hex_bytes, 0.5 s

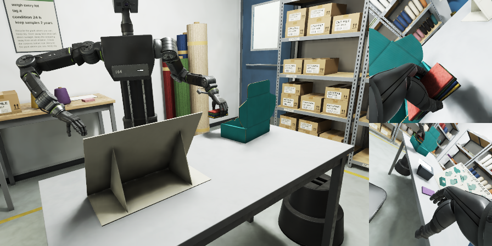R -526 343 1053, 10 99 -2, 98 -11 -18, 73, tips 13 -3 105, 17 82 106, 3 82 105, -10 82 102, -23 82 89. L 174 355 1312, 0 100 0, -56 0 83, 49, tips 12 -7 105, 18 -69 105, 3 -69 105, -11 -69 102, -24 -66 91. Base. Camera 1281, -2 29 96, 100 5 0

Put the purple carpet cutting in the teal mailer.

730D41A458A382850E1908008008008008008008008008008008008008008008005205D28298027FE72A931800800800800800800800800800800800800800800800800800800
